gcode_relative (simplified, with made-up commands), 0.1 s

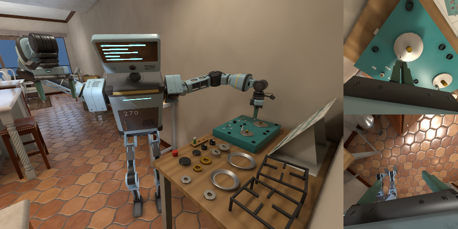R 374 -324 1196, 0 0 -100, 0 -100 0, 110. L 278 770 953, 0 -1 -100, 84 -54 1, 5. Base. Camera 1112 23 1343, -92 19 -35, 21 98 -2

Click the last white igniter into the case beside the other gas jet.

T2 G91 G1 X-0.1 Y0.8 Z-1.2 A0.0 B0.0 C0.0 S0.4
